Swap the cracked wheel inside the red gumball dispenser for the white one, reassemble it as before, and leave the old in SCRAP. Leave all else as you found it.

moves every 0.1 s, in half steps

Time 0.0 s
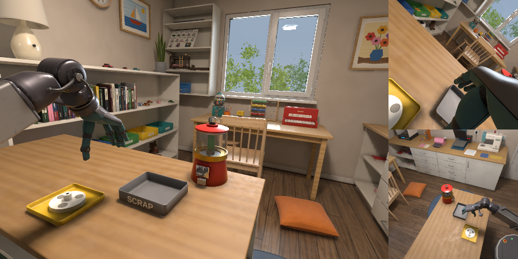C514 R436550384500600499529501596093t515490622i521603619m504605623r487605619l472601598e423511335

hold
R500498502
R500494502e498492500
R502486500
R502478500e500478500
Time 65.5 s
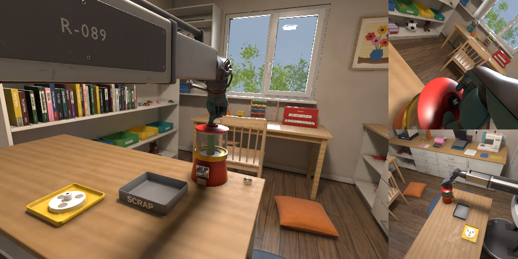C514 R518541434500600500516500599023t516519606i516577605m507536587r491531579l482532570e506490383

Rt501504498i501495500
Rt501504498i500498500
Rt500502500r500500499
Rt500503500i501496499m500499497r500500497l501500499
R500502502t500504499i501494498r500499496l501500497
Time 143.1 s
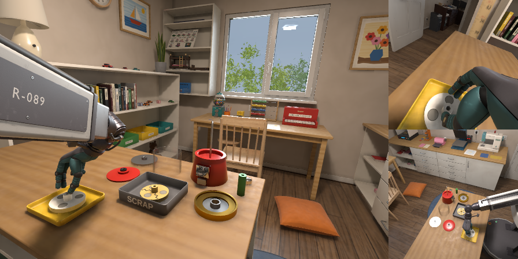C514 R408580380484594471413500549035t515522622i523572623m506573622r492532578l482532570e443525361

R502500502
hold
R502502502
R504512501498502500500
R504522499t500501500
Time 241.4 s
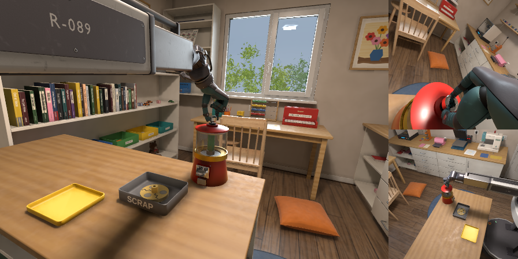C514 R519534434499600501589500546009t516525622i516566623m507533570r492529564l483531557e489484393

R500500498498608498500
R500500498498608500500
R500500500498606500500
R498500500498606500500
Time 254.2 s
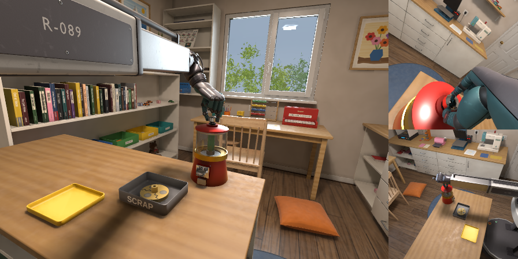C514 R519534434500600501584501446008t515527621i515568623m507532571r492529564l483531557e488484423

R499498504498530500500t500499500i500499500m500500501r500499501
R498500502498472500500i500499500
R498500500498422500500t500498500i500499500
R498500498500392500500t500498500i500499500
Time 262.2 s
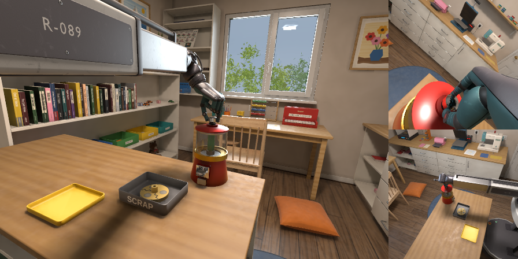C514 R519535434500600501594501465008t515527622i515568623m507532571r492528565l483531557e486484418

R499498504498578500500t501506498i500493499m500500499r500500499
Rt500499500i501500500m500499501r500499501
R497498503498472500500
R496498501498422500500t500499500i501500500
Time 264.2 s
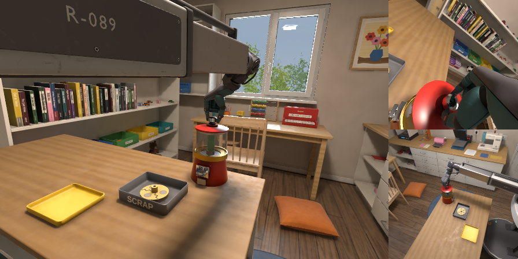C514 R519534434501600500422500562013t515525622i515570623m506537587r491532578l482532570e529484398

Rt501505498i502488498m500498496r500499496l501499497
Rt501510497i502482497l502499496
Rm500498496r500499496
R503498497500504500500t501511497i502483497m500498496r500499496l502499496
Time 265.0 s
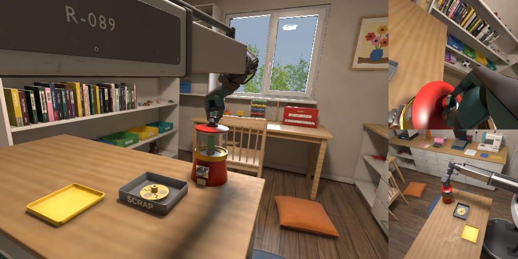C514 R519535434500600499440500580009t514526621i515567623m507533578r492529571l484530561e525484393

R501500496502614500500m500499496r500499496
R501498496502614500500m500499496r500499496l500501498
R499498496502614500500
R499498496502616500500t503511497m500500497r500500496l500501499
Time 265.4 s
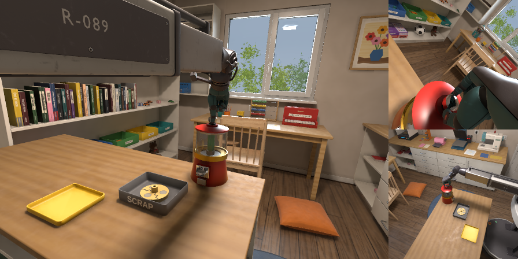C514 R519535434499600499517501599008t514527621i515568623m507532573r492528567l484530558e507484384

R497498497502616498500
R496498499502616498500
R496498499500614498500m500500498r500500497
R496498501500616498500
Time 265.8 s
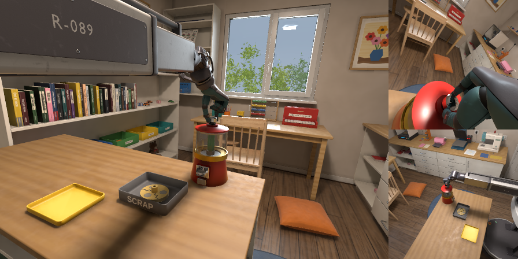C514 R519535434499600500584501554008t515527621i515568623m507532571r492528565l483531557e490484392

R496498501500616498500
R497498503500616498500
R497498503500616500500
R497498503500616500500
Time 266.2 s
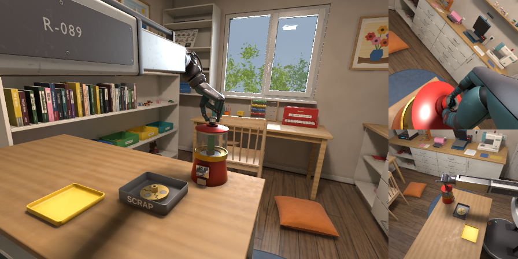C514 R519535434500600501597500474008t515527621i515568623m507532570r492528565l483531557e485484412

R499498504498612500500t501510497i502485497l501500500
R499498504498578500500t500505499i501493499r500500499l501500500
R497498505498530500500t500499500i500501500r500500501l500500501
R497498503498472500500r500500501l500500501
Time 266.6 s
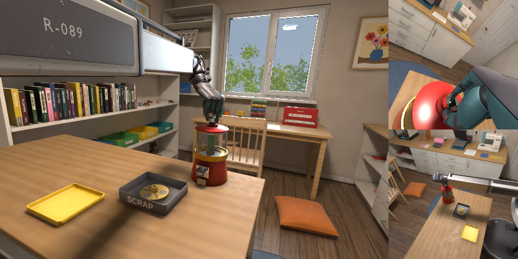C514 R519535434501600500569500428009t514527621i515570623m507532570r492528565l483531557e490484427

R498498500500422500500i500499500r499500500
R498498498500394500500t500498500i500498500r500500499
R500500498500386500500t500497500i500499500
R500500500500384498500t500494500i500503500m500500503r500500501l500500502
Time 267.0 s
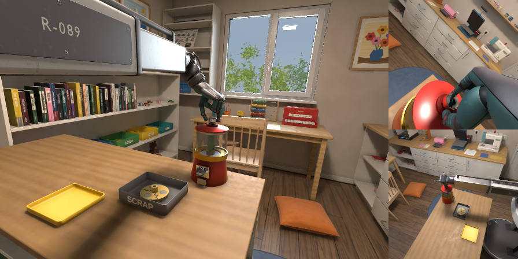C514 R518535434499600499599500485012t515525621i514572623m507532570r492528565l483531557e484484410

R500500500502384498500t500495501i501504500m500499506r500500504
R500498498502386500500t500497501i501504500m499502510r499502509l500500508
R503498497502386500500i500501500m499502507l500500505
R503498497502386500500m500501505r499502507l500501509
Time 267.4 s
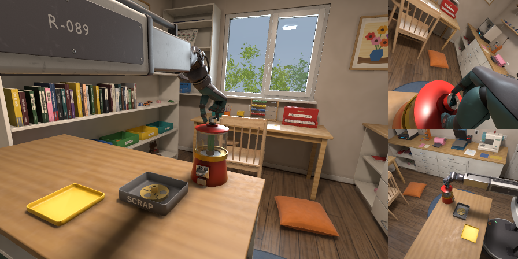C514 R518535434500600499584501555019t515520622i515576623m507532578r492529572l483531562e490484390

R504500499502386502500m500503505r500501503l500500505
R504498499502384502500m500503505r500501503l500501503
R506498501502384502500i500499500m500503505l500501503
R506498501502384502500
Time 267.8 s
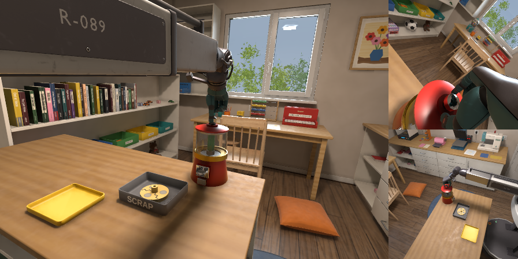C514 R518535433500600499506501600021t515520622i515576623m507536585r491531577l483532568e509484384

R507498503502386502500t500501500i500495500m500500502l499501503
R505498503500384502500t500504500i500490499
R503500503500388502500t500505500
R504500501500418502500t500505500i500496500
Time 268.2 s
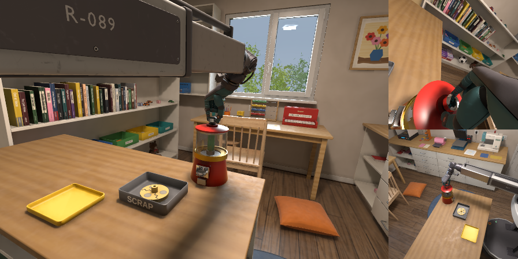C514 R519534433501600500438501579016t515522622i515571623m507536587r491531578l482532570e527484395

Rt500504500i500499500
Rt500504500
Rt500501500i501496500
R500500500500502500500t501505498i502490499m500500499r500500498l501500499
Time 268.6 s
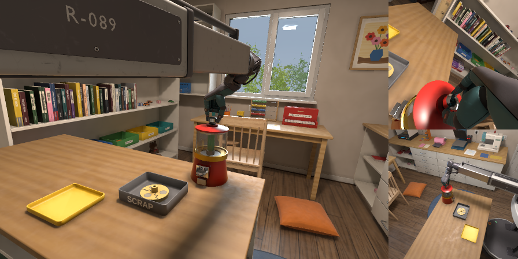C514 R519534433500600500421500561012t515527622i515571623m507536587r491531578l481532570e530484398

R500500500500504500500t501511496i502484497m500498496r500499496l501499496
R500500500500532500500t501514495i502481496l502499496
R500500500500572502500m500498496r500499496l502499496
R500498498500598502500m500498496r500499496l502500496
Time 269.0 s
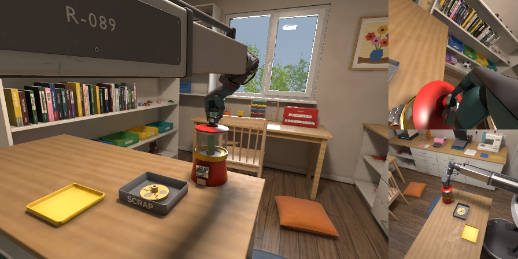C514 R519535434500600500438500579009t514527621i515568623m507534583r492530575l483531566e526484393

R500498498500606500500t502514496m500498496r500499496l501500496
R500498498502606500500m500499496r500499496l501499496
R500498498502608500500t504513496m500499496r500499496l500499496
R500498498502608498500m500499496r500499496l500500496
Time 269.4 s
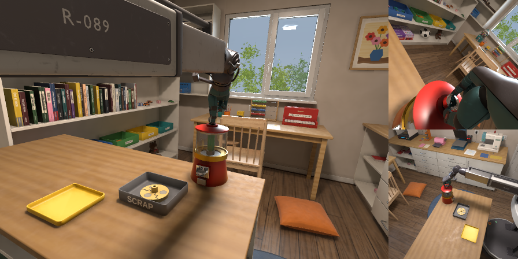C514 R519535433499600499509501600007t514528621i515569623m507533578r492529570l483530561e509484383

R498498500502606498500m500499496r500499496
R498498500502604498500m500499496r500500496l500501498
R498498500500606500500
R498498502500606500500m500500497r500500497
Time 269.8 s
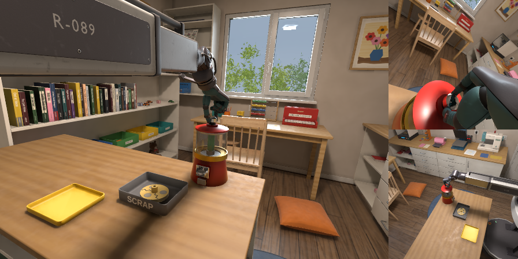C514 R519535433499600500576501565007t516528621i515569623m507532573r492529566l483531557e492484389

R498498502500606498500
R498498502500606498500t501512497m500501498r500500497l501500500
R498498502500604498500
R498498502500576498500
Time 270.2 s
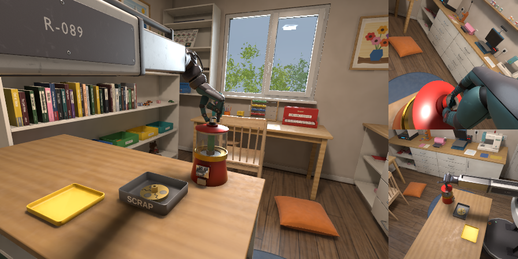C514 R519535434500600501600500495008t515528622i515569623m507532571r492528564l483531556e484484407

R498498502498536498500
hold
hold
hold
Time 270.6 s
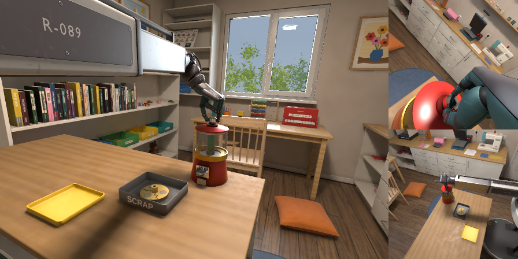C514 R519535434501600500598499480008t514528622i515569623m507532571r492528564l483531556e484485412

R498498500500510502500
R500498500500522502500
R500498502500532502500
R500498502500534500500
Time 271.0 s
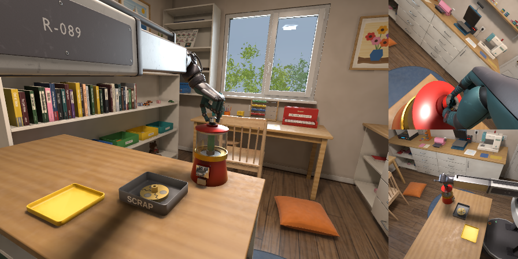C514 R519535434500600500594500466008t515528622i515569623m507533571r492528564l483531556e485484415

R500498502500534500500
R498498502500534500500
R500498502500536500500
R500498500500536500500
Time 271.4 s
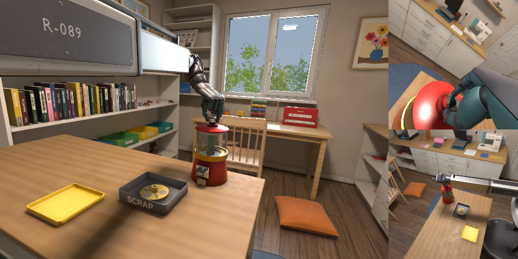C514 R519535434500600500583500444008t514528622i515569623m507533571r492528564l483531556e487484422

R500498500500534502500t504513496m500500499
R500498502500534502500
R500498502500524500500
hold
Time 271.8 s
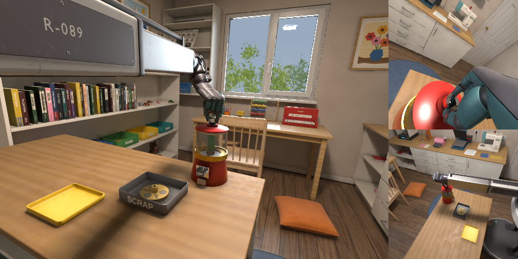C514 R519535434500600500569500427008t514528622i515569623m507533570r492528564l483531556e490484427

R498498500500502500500
hold
R500498502t503512496i502484497
R500498502500498500500t501505498i501493499r500500499
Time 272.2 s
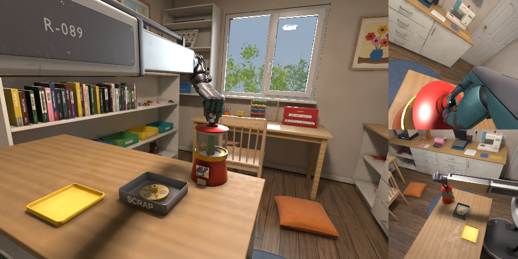C514 R519535434500600500568500427008t515528622i515569623m507533570r492528564l483531556e490484427

R500498502500494500500t499500500i500501500r500499500
R500500500500468500500t500499500r499500500
R500500500500434500500t500499500r500500499
R500498498500414500500t500499500i500499500r500500499
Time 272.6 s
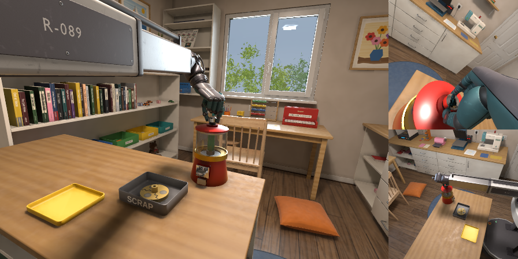C514 R519535434500600500583501445010t515527622i515572623m507533570r492528565l483531556e487484422

R500498498500406500500t500498500i500501500
R500500498500404498500t500494500i500504500m500500503r500501502l500500502
R502500498500404498500i500505500r500500503l500499505
R502500498500406500500i500503500m500502510r499502507l499500507
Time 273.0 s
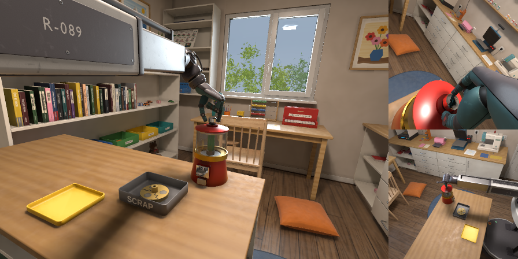C514 R518535434500600499600500510017t514522622i515575623m507532572r492529567l483531558e484484404

R502500498502406500500t500501500i500497500m499504515r499503511l499501513
R503500497502406500500t501505500i501493500l499502510
R503500497502408500500i500493500
R504498499502434500500t500504501i500494500
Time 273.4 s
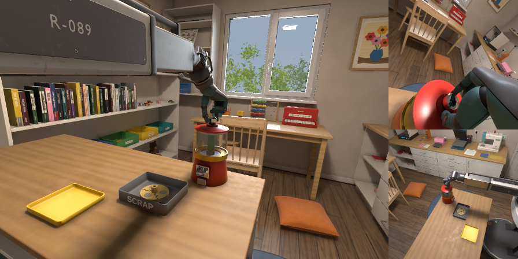C514 R518535433500600498571501570014t515525622i515572623m506536587r491531578l482532570e492484389

Rt500503500i500498500
Rt500504500
Rt500503499i501492499m500500499
R500500500500502502500t501508498i502486498m500499497r500499497l501499498
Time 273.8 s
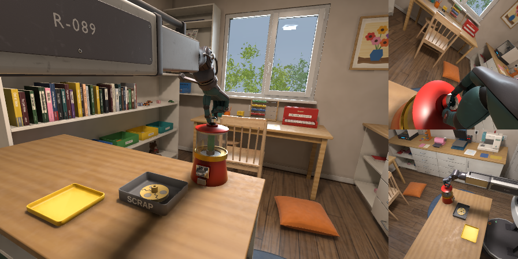C514 R519535433500600499562500578011t515527622i515571623m506536587r491532578l482532570e495484386

R502500500500504502500t502513495i503480496m500498496r500499496l502499496
R500500500500516500500t502514495m500498496r500499496
R500500500500532500500t501513496m500498496r500499496l502500496
R500500500500528500500m500498496r500499496l501500496
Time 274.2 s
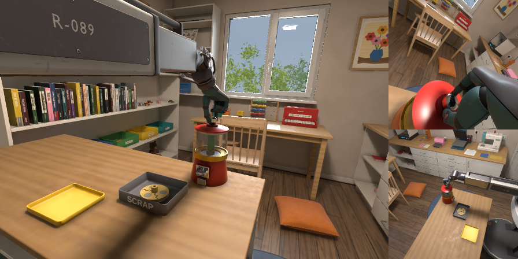C514 R519535434500600500573500568009t514528621i516569623m506534582r492530574l483531565e493485388

R500500500500514500500m501499496r500499496l501499496
Rt504514496m501499496r500499496l501499496
Rm500499496r500499496l501500496
R500500498500502500500t505514496m500499496r500499496
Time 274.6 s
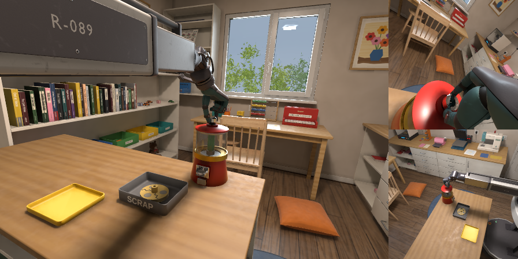C514 R519535434500600500575500566008t513528621i516569623m507533577r492529570l484530560e492485389

R500500498500512500500m500499496r500499496l500500498
R500500500500524500500m500499496r500500496l500500498
R500500500500534500500
R500500500500536500500t505513496m500500497r500500497
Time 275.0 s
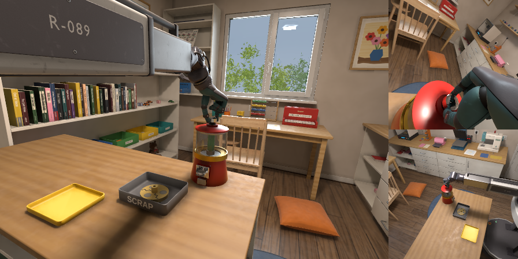C514 R519535434500600500586500552007t514528621i516569623m507532573r492529566l483531557e489485392

R500500500500536500500
R500500500500536500500
R500500500500536500500
R498500500500538500500t506514496m500500499r500501497
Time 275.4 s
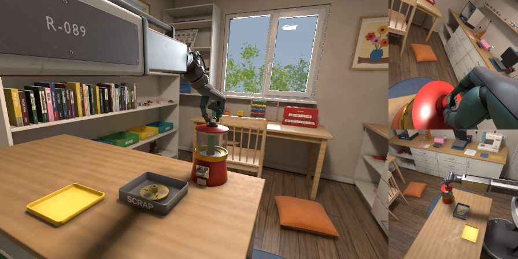C514 R519535434500600500595500532007t513528621i516569623m507532571r492528565l483531556e486485397

R498500502500538500500
R500500502500536502500
R500500500498528502500
R500500500498520500500t508514496i501483497
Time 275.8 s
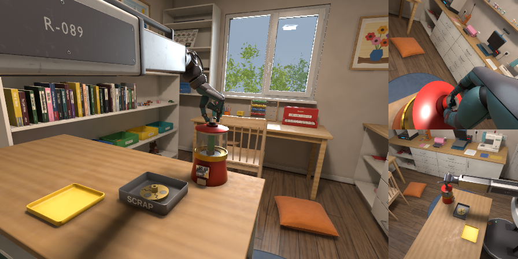C514 R519535434500600500600500507007t513528621i516569623m507532570r492529564l483531556e485484403

R500500500500516500500
R500500500500514500500
R500500500500498500500
Rt509514496
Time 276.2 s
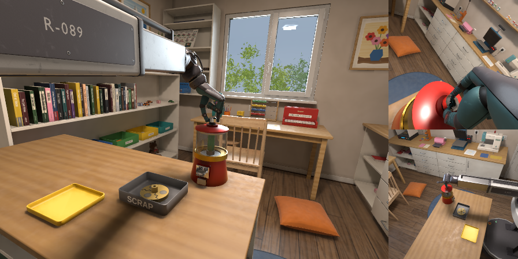C514 R519535434500600501600500504008t513527622i516568623m507532570r492529564l483531556e484485405

hold
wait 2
R500500500498500500500t507511497i500489498r500500499
Rt502504499i500496499
Rt500499500i500501500r499500500l500500499
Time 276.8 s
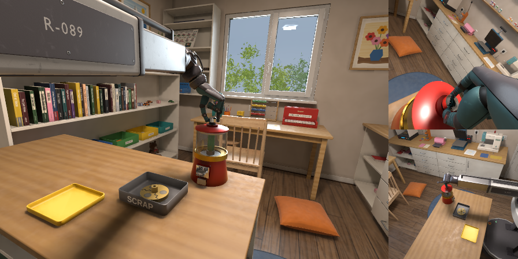C514 R519535434500600500600500504009t514526622i516568623m507532570r492529564l483531556e484485405

R498498500500498502500r499500500l500500499
Rt500499500i500501500r500500499l500500501
R502496500500498500500i500499500r501500500l500500501
R502484500500492500500t500498500i500501500
